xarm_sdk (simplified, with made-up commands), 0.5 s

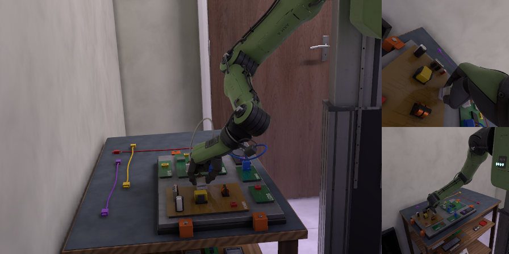R 222 -503 835, -28 -12 -95, 3 -99 12, 4, tips 7 39 121, 14 71 126, 7 45 62, -11 43 56. Base. Camera 1229 -405 1271, -96 -12 -27, -11 99 -5
arm.set_servo_cartesian([221.6, -502.7, 835.3, 173.1, 16.3, -0.1])
arm.set_gripper_position(35)
arm.move_thumb(7.1, 38.9, 121.4)
arm.move_index(14.3, 70.7, 125.8)
arm.move_middle(6.9, 45.0, 62.4)
arm.move_ring(-10.8, 43.4, 56.1)
base.move(0.0, 0.0, 0.0)

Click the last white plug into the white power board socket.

arm.set_servo_cartesian([218.5, -501.3, 827.6, 173.6, 13.9, 0.2])
arm.set_gripper_position(0)
arm.move_thumb(19.7, 72.5, 103.5)
arm.move_index(23.8, 24.0, 103.8)
arm.move_middle(6.9, 45.0, 62.3)
arm.move_ring(-10.2, 42.7, 55.9)
